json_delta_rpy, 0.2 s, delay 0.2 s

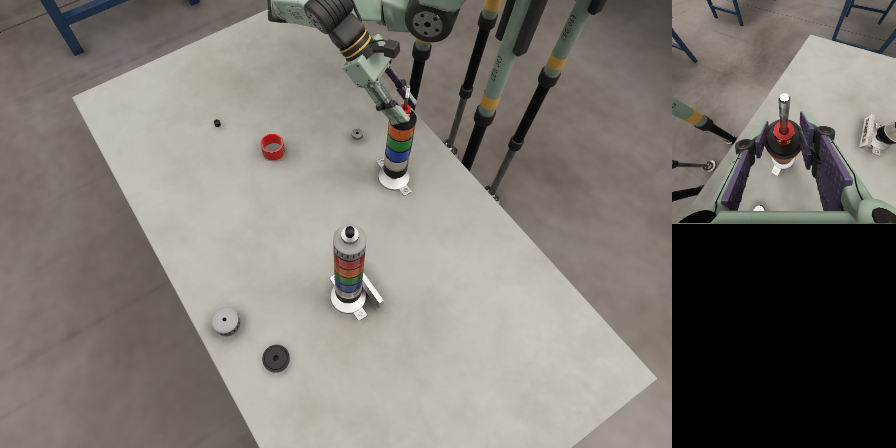R 435 174 267, -32 63 -71, 89 46 0, 40. Base. Camera 919 698 1117, -23 -39 -89, -84 54 -1

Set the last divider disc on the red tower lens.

{"arm": {"position": {"x": 5.0, "y": -7.7, "z": 7.4}, "grip": 0.65}}
